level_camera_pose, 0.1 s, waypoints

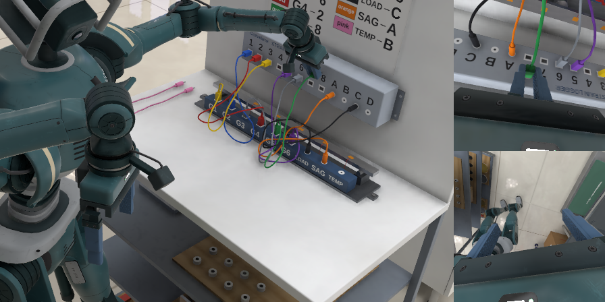R -115 679 763, 0 100 0, -24 0 -97, 110. L 309 834 1630, 40 83 39, -71 1 71, 15. Base. Camera 1090, 5 56 82, 100 -8 0
R471670441500600500476500403110 L577709658540583539429501571015 B500500500

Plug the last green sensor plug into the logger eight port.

L578714658540583538429502571000
